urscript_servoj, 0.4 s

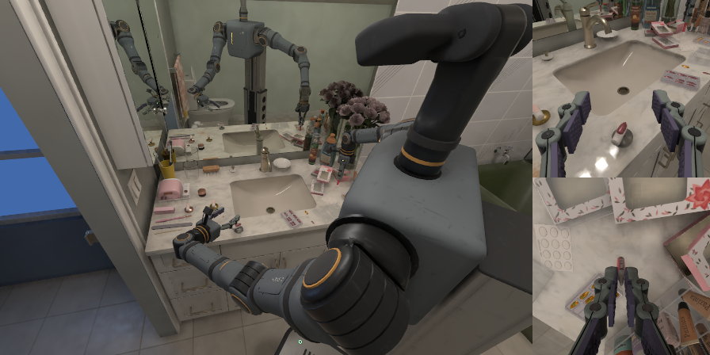R joints -28 75 62 91 -59 148, 283 -678 95, 0 -1 -100, 1 -100 1, 7. L joints 31 -9 41 71 -77 75, 552 -94 153, 3 -97 -24, -100 -4 0, 66. Torso joints 890. Camera 94 393 865, 40 -67 -62, -84 -54 4
servoj([-0.4833, 1.3138, 1.0894, 1.5815, -1.0256, 2.5836]) # right
rq_move(237) # right
servoj([0.5353, -0.1573, 0.7227, 1.2377, -1.3494, 1.3063]) # left
rq_move(96) # left
set_torso([0.890])

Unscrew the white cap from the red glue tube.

servoj([-0.4055, 1.2815, 1.1075, 1.5586, -1.1112, 2.5985]) # right
rq_move(244) # right
servoj([0.5521, -0.1498, 0.7100, 1.2429, -1.3543, 1.3103]) # left
rq_move(182) # left
